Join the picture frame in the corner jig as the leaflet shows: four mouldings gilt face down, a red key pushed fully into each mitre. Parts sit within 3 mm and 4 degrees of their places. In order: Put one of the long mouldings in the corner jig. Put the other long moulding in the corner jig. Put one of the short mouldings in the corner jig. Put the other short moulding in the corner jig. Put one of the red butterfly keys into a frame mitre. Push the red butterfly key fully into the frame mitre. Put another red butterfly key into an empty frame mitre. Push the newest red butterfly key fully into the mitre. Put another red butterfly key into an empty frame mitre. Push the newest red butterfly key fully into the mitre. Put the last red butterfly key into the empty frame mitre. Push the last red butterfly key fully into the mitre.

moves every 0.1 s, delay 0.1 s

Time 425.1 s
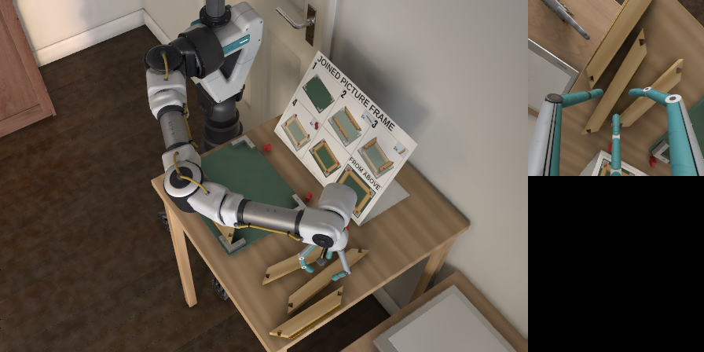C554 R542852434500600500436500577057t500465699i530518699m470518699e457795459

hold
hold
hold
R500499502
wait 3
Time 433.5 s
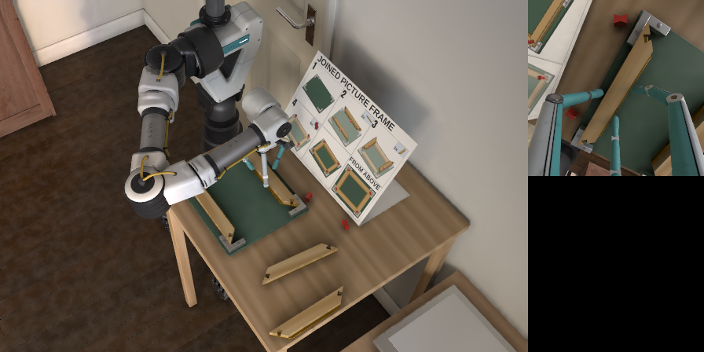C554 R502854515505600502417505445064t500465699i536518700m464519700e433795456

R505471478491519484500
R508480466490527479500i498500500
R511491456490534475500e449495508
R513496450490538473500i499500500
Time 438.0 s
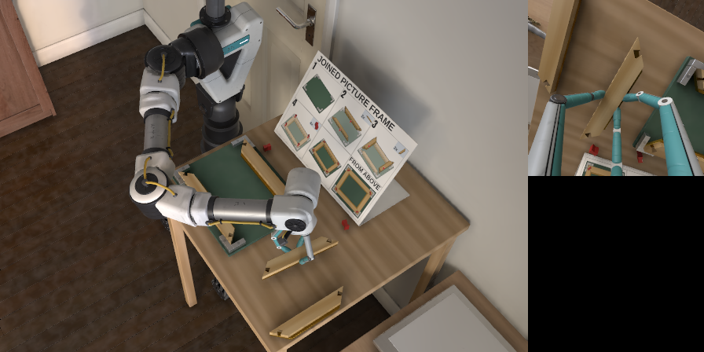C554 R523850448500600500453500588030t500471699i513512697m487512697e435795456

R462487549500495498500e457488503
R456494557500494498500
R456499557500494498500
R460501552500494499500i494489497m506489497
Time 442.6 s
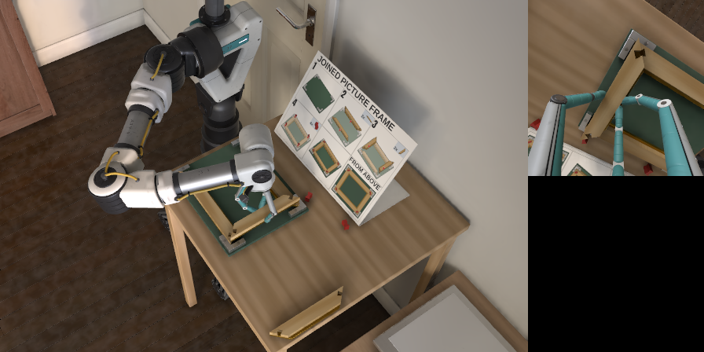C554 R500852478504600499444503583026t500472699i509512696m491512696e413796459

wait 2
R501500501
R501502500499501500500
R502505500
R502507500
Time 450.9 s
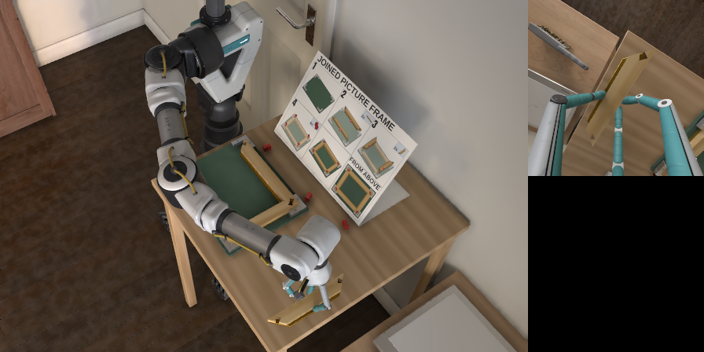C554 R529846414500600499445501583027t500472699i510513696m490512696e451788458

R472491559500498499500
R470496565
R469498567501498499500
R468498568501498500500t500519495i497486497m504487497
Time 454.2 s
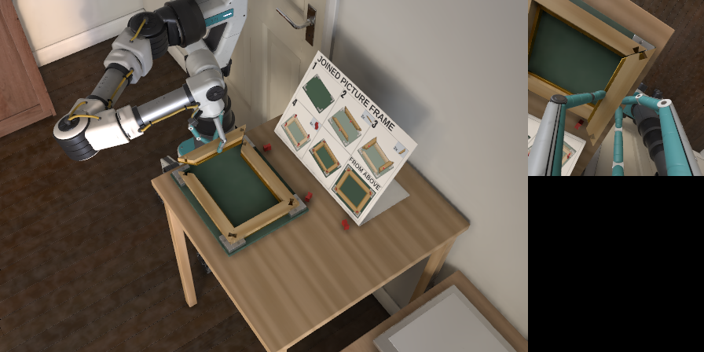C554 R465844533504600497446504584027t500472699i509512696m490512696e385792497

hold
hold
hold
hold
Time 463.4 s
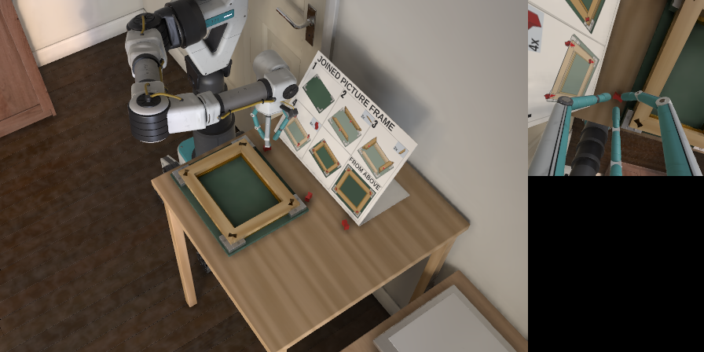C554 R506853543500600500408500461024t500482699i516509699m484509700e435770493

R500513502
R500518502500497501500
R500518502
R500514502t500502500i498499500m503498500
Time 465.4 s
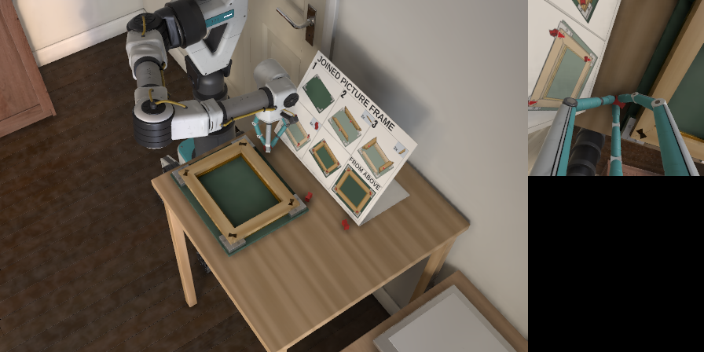C554 R506860544499600500409499458005t500491698i509505699m493504699e436774492

R499472501499500499500
R493464499498497497500i479489490
R486463497496494495500
R472470491493488492500
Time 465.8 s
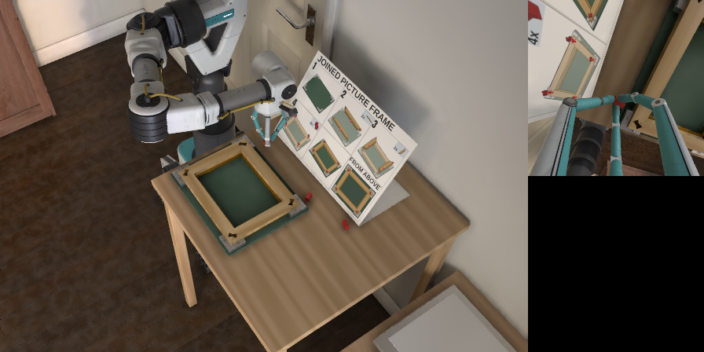C554 R505851543502600498410502456005t500491698i509505699m493504699e432769493

R458480486490483491500
R446489482488477492500e422497503
R439495479486474494500e412502507
R436498477485473498500
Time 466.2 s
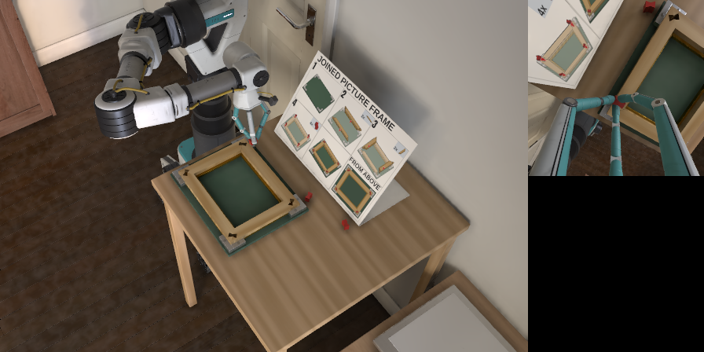C554 R490846536514598488423503436005t500491698i509505699m493504699e409766493

R435499476485473502500
R436499475488473508500i479490490
R437499475492473512500
R438499474497473515500
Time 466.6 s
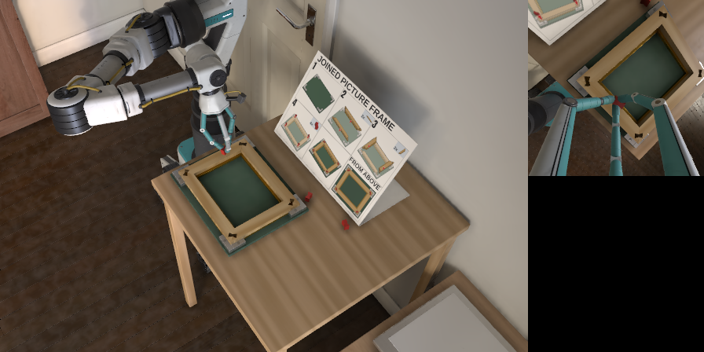C554 R469846527515597479446490416005t500491698i509505699m493504699e381771499

R441499474501473516500
R448499477506476515500
R458499480509480513500
R472501486510486510500
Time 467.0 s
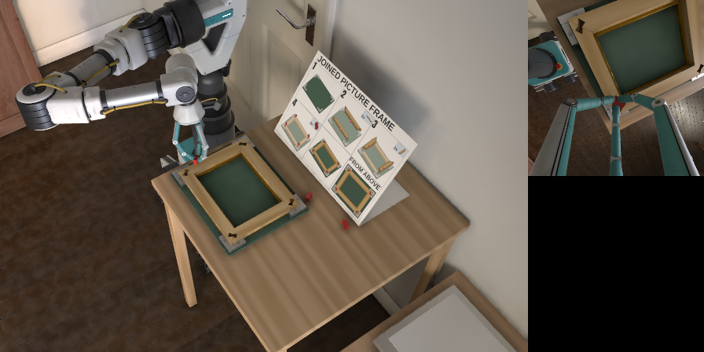C554 R450846519504599486473488405005t500491698i509505699m493504699e362779510

R484503492510492507500
R493505497507496504500e492503505
R498506499
hold
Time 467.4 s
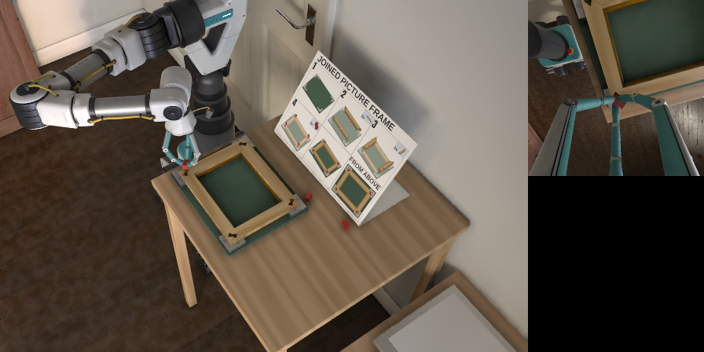C554 R446847517499600495480495402005t500491698i509505699m493504699e359780512

hold
Rt500513496i479490491m522490490
hold
hold
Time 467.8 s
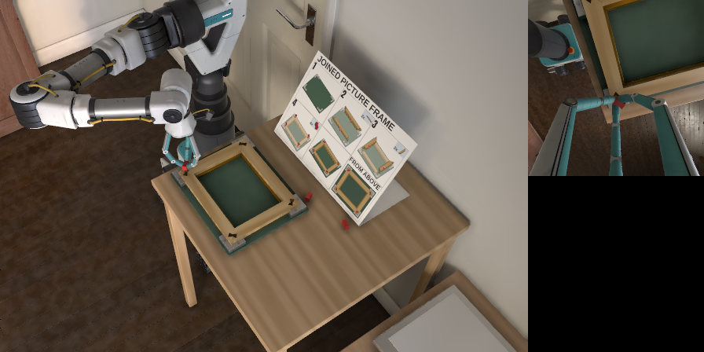C554 R446848517499600495481495402005t500491698i509505699m493504699e359780512

R500501501
R500503501
R500508501
R500511501500499500500
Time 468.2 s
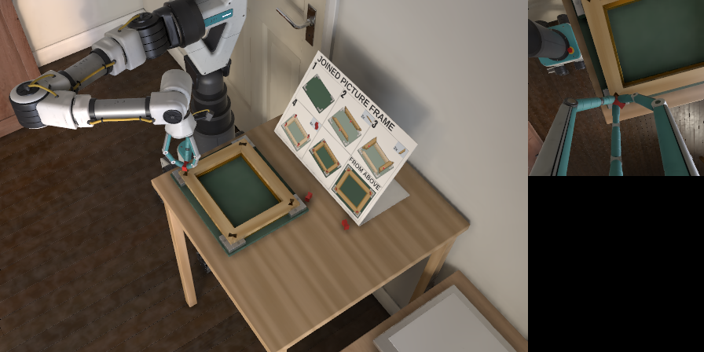C554 R446849517499600495481495402005t500491698i509505699m493504699e359780512

R501511501
R501509501
R501507501
R501505501
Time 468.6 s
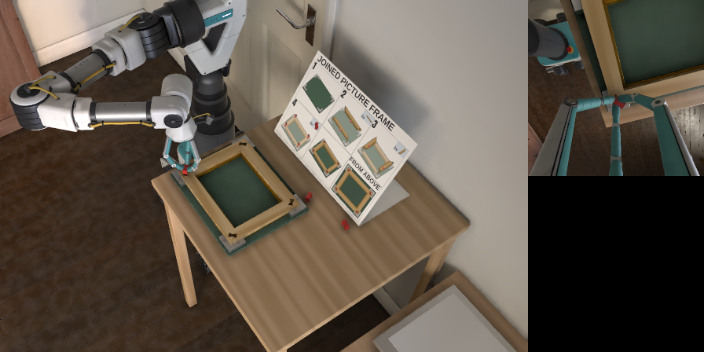C554 R446853517499600496481495402005t500491698i509505699m493504699e359781512

R500504501
R500503501
R500504501
hold
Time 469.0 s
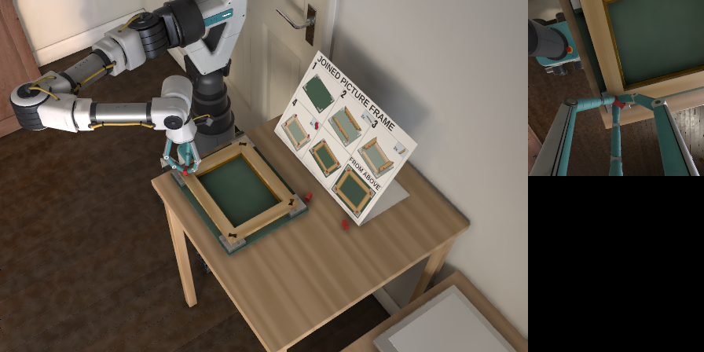C554 R446854517499600495482495402005t500491698i509505699m493504699e358782512

hold
hold
R501502500
R501501500
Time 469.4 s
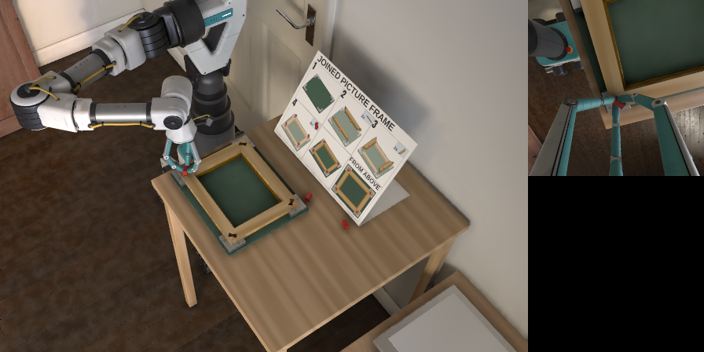C554 R446854517499600495482495402005t500491698i508505698m493504699e358782512

R502501500i479491491
R502501501
R501501502
R500501503
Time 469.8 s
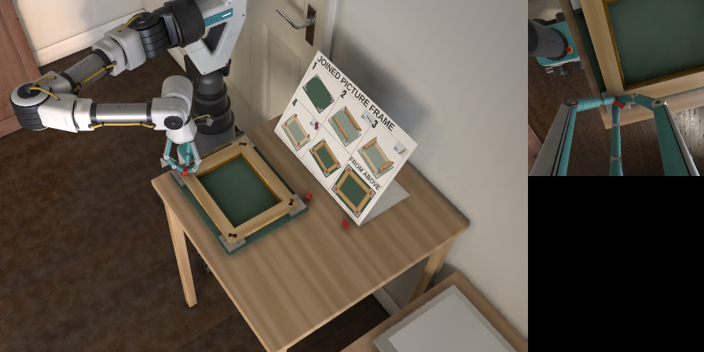C554 R446854517499600495482495402005t500491698i508505698m493504699e359782512

hold
R499501502
R499501501
hold
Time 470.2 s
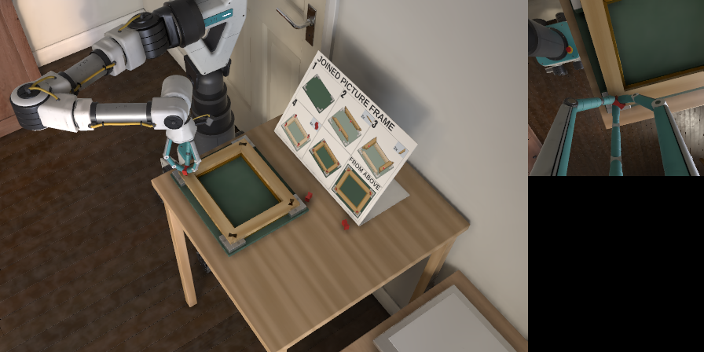C554 R446854517499600495482495402005t500492698i508506698m493504699e358782512

R499501500
R500501499
R501501499m523491489
R502501500
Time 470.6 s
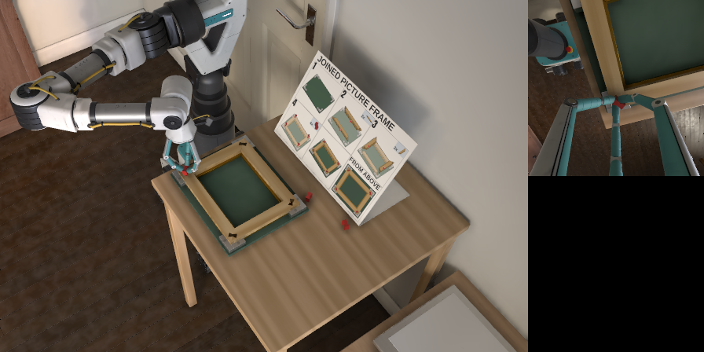C554 R445854516499600495482495402005t500491698i508505698m493504699e358782512

R501502501
hold
R500503502
hold
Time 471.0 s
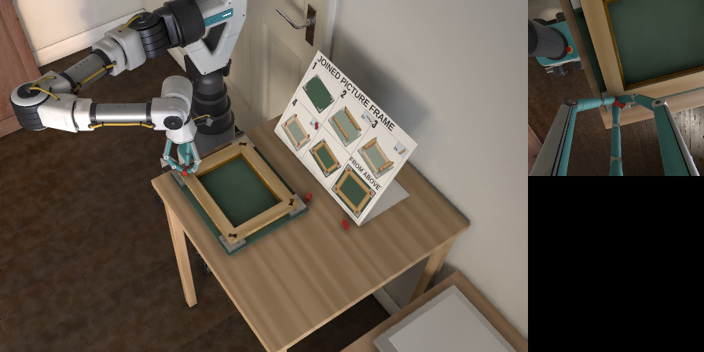C554 R446854517499600495482495402005t500492698i508506698m493504699e358782512

hold
R501503501
hold
hold
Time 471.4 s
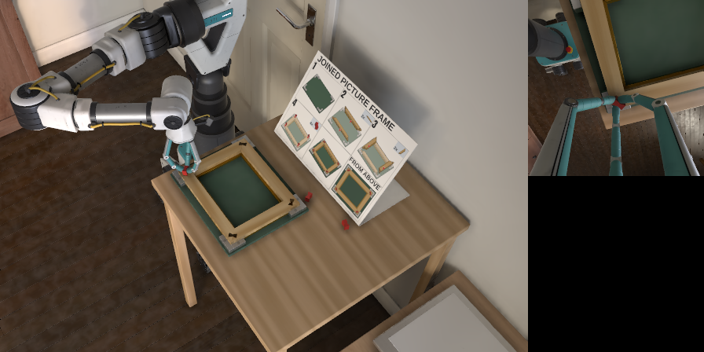C554 R446854517499600495482495402005t500492698i508506698m493504699e358782512

R501499501
R502494500
R509485499
R519477497501501500500
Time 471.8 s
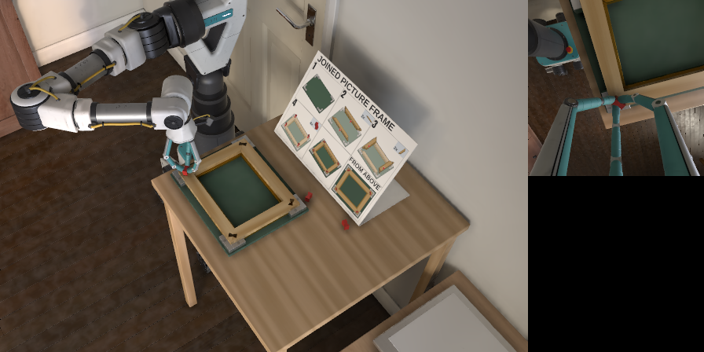C554 R446853516499600495481495402005t500492698i508506698m493504699e359782511

R536479494502501500500
R550487490503501500500e545482471
R557502489
R555513489502500499500
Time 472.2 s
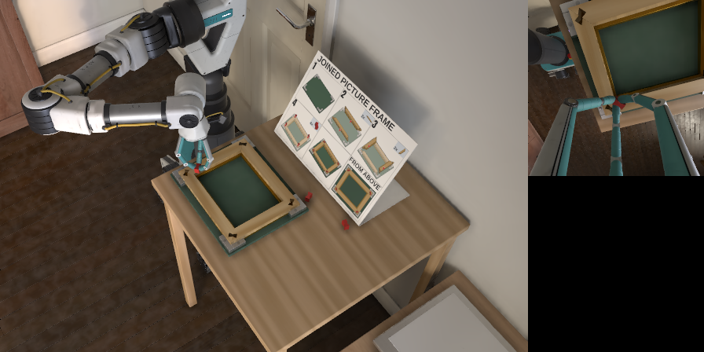C554 R457848514499600498481498402005t500492698i508506698m493504699e368778505

R541523493502500499500
R527527496
R513523499
R505516500
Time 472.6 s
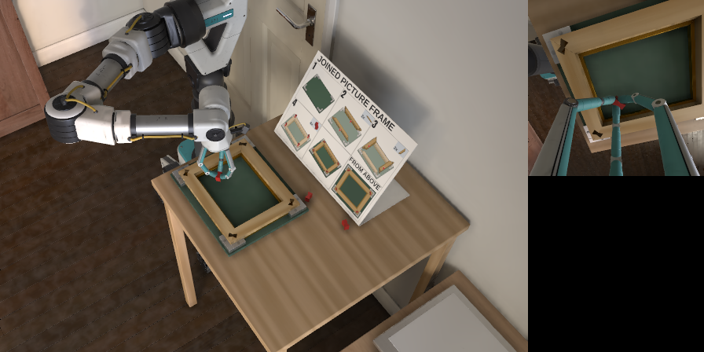C554 R471856511499600500481500402005t500492698i508506698m493505699e384778497

R502509501
R500505501t500509496i485493494m518493492
R500503501t500503499i495497498m506498498
Rt500499500i501500500m499500500
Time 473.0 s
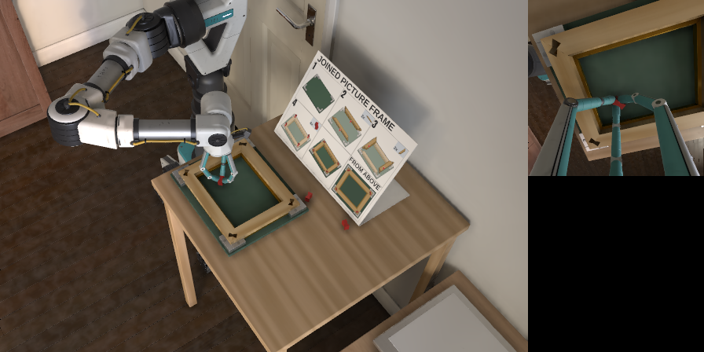C554 R471859511500600500481500402006t500492698i509506699m493505699e384779497

Rt500498500i501501500m499500500
Rt500498500i501501500m498501500
Rt500498500i501501500m498501500
Rt500495501i505503500m494504500
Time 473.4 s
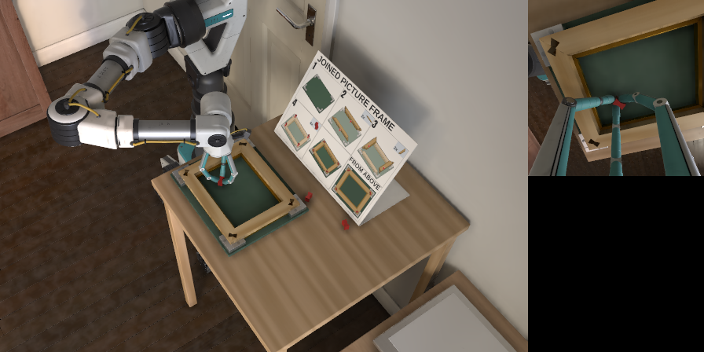C554 R471859511500600500481500402011t500489698i511507699m490506699e384779497

Rt500494501m494503500
Rt500495501i503501501
Rt500497500i501500500
Rt500498500
Ri501500500
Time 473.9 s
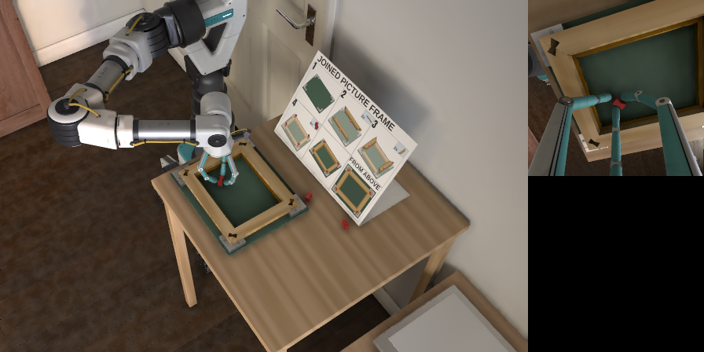C554 R471859511500600500481500402023t500482699i516509699m484509699e384779497

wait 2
R501498501500502500500
R501498501500503500500
R501498500500504500500
R500498500500504500500
hold
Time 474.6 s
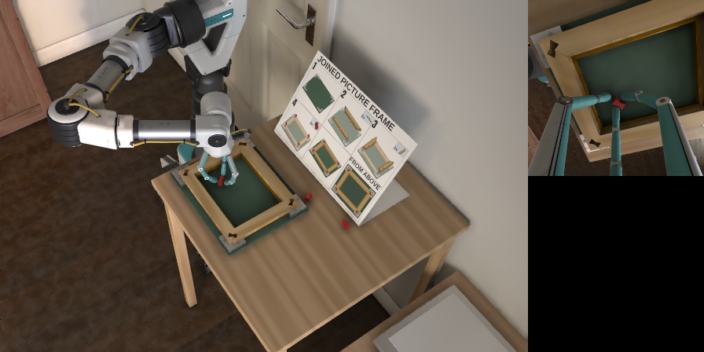C554 R471859511500600500477500403024t500482699i516509699m484509699e384779497

hold
hold
Rt500502500i498499500m502499500
Rt500504500i496498500m504498500
Rt500504500
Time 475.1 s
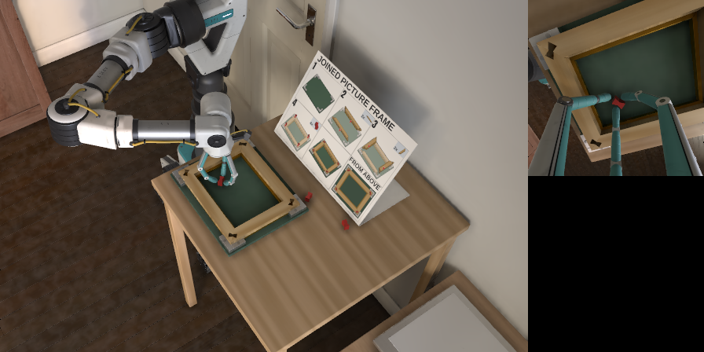C554 R471859511500600501476500403022t500483699i515509699m485508699e384779497

Rt500504500i496498500m504498500
Rt500504500i496498500m504497500
Rt500504500i496497500m504497500
Rt500504500i496497500m504497500
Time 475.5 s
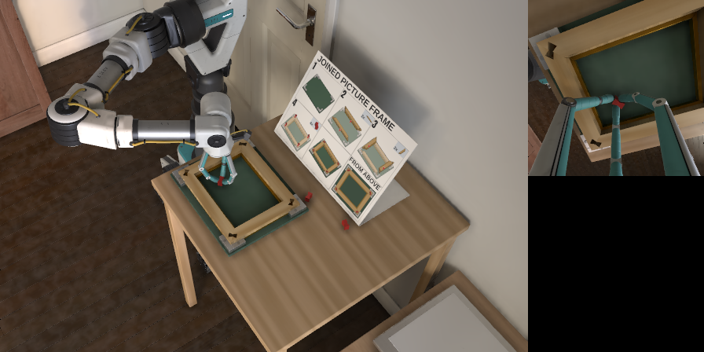C554 R471859511500600500476500403010t500489699i510506700m490505700e384779497

Rt500499500i499500500m501500500
Rt500506498i492496497m508496497
Rt500512495i484491493m516491493
Rt500516494i479488490m521488490
hold
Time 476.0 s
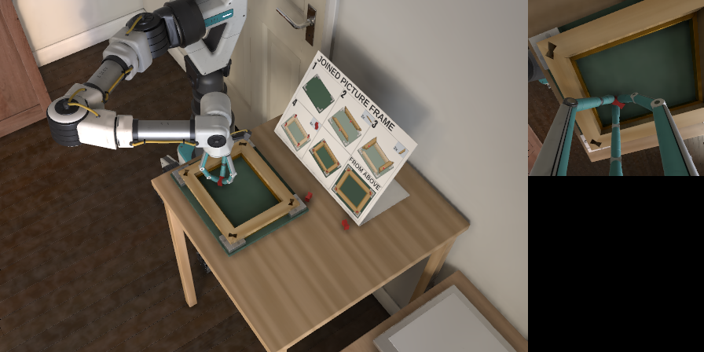C554 R471859511500600500476500403006t500491698i508505699m492504699e384779497

hold
R501496501
R500491502
R499481502
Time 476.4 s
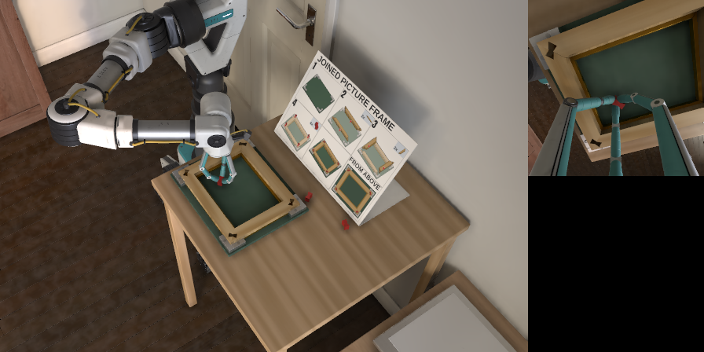C554 R471858511500600501476500403005t500491698i508505699m492504699e384779497

R496471503499500500500e493488505
R487467505
R475468507498499501500
R460477511498498501500
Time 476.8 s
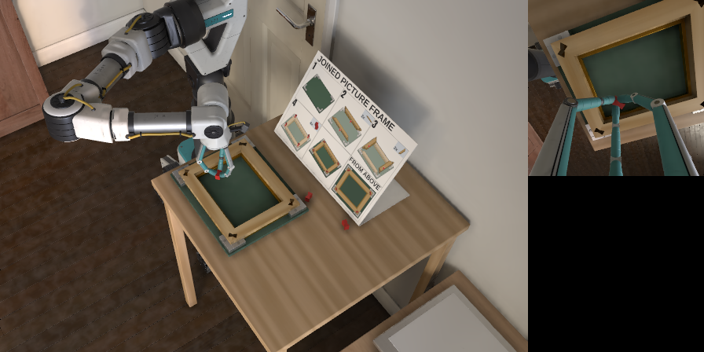C554 R468849512500600499476499403005t500491698i508505699m492504699e380775499

R449486514497497501500
R447493515498496501500
R451497514498497501500
R465501510498498501500
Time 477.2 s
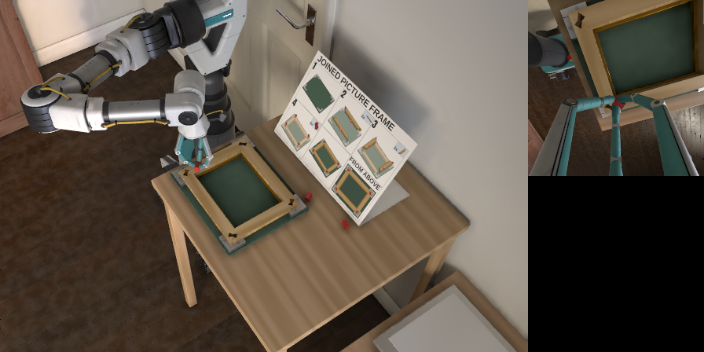C554 R451845515500600497480497402005t500491698i508505699m492504699e364778508

R479503507
R491505504499499501500
R497506503
hold
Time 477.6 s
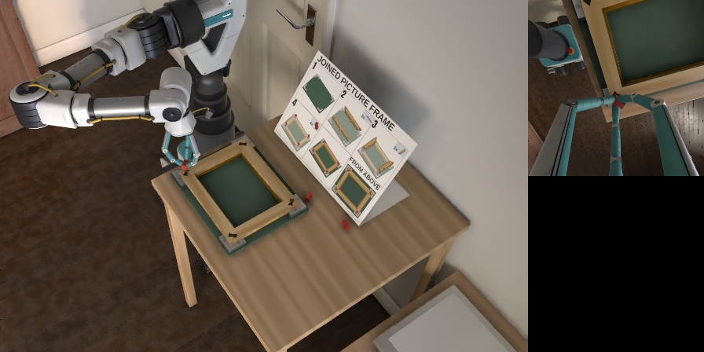C554 R446847517499600495481495402005t500491698i508505699m492504699e359780512

R500502501t500513495i480490491m521490490
R501500501
hold
hold
hold
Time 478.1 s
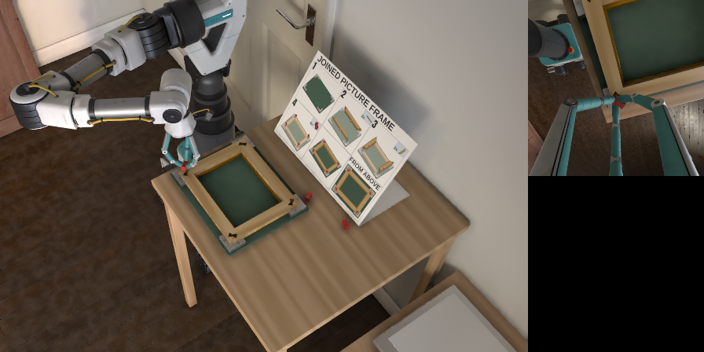C554 R446848517499600495481495402005t500491698i508505699m492504699e359780512

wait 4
R501500501
R501502501
R501507501
R501511502500499500500
R501512502
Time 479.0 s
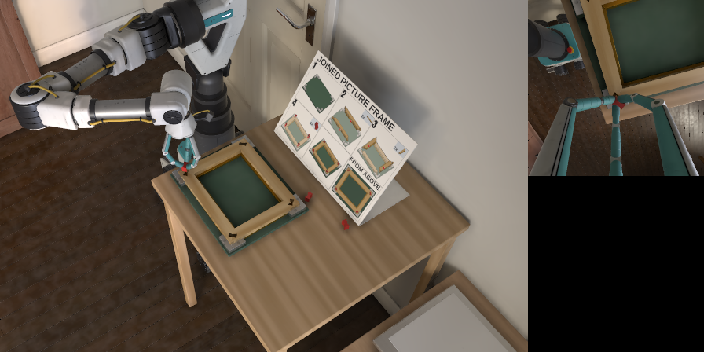C554 R446850516499600495481495402005t500491698i508505699m492504699e359781512

R501510502
R500507501500500500500
R500505501
R500504502
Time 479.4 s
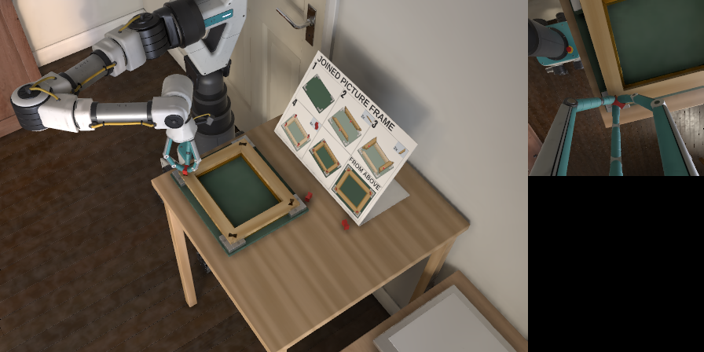C554 R446853516499600495481495402005t500491698i508505699m492504699e359782512

R501503502
R501503502
Rt500512496i479490490m521489490
hold
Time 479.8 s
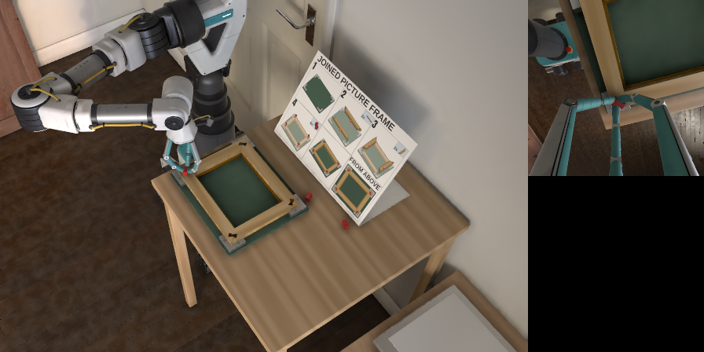C554 R446855517499600496481495402005t500491698i508505699m492504699e359782512

hold
hold
R501500501t500506498i489495496m511495496
Rt500501500i500500501m500500501
Rt500499500i501500500m499500500
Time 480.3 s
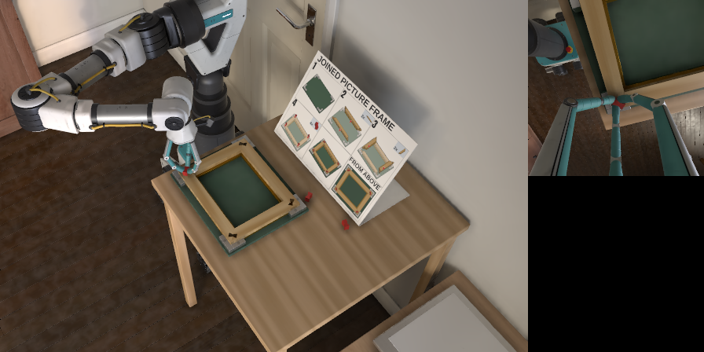C554 R446855517499600496481495402006t500491698i508505699m492504699e359783511

R500498501t500498500i501501500m499501500
R500497501t500498499i502501499m499501499
R500494501t500497499m498501499
R500490501t500494501i505503500m494504500
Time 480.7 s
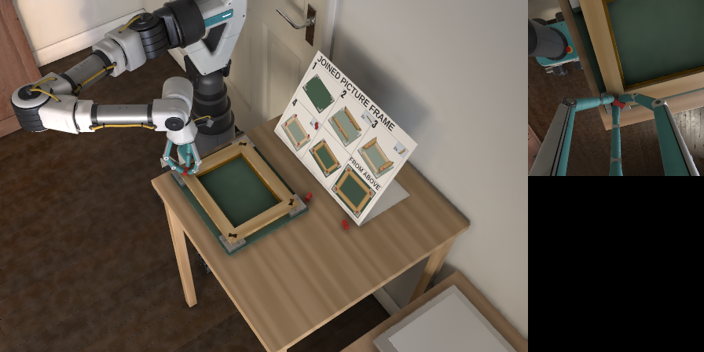C554 R446855516499600496481495402010t500489698i510506699m490506699e359782512

R500488500i505503500
R499489493t500496501
R497492487i502501500
R496497485t500499500
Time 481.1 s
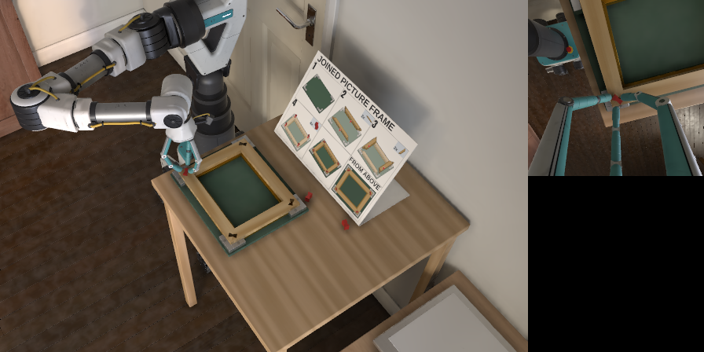C554 R445851515499600495481495402023t500483699i515509699m484509700e358782512

R497500487
R498505492
R500508497e496500503
R500509500
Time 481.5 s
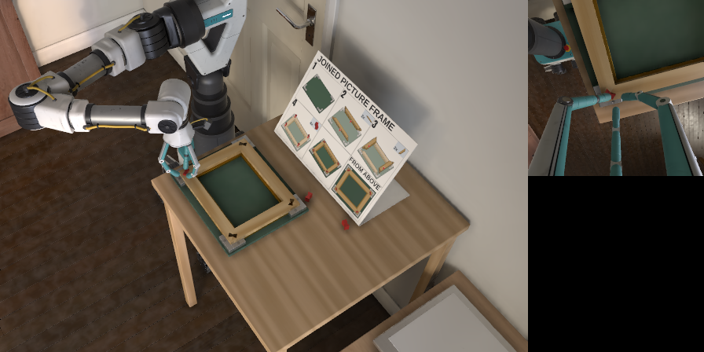C554 R444852511499600496481495402023t500482699i516509699m484509700e357783513

R500507501
hold
R500504501t500498501
Rt500497502
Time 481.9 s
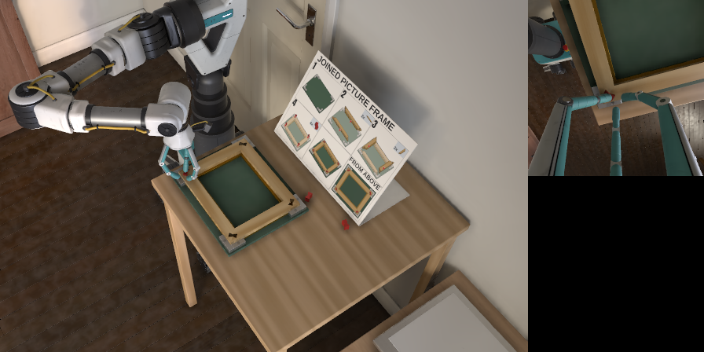C554 R444854511499600496481496402022t500484698i516509699m484509700e357782513

hold
Rt500496502
Rt500495502
R500502501
R500498501t500494503
R503490500
R509479499499499500500
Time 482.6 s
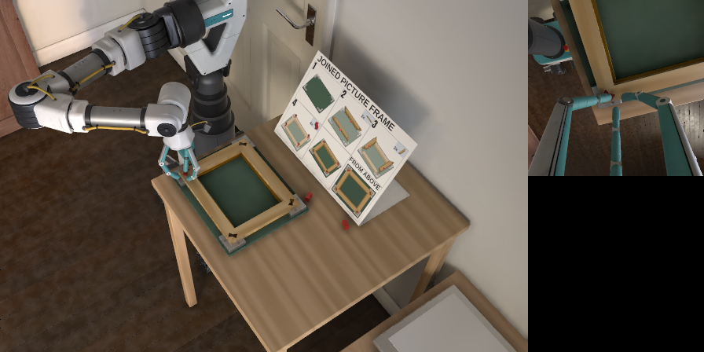C554 R444853511499600496481496402025t500480701i516509699m484509700e357782513

R521473495499498500500
R536474490500496500500t500502499
R551481486500494500500t500503498
R562489482500493500500
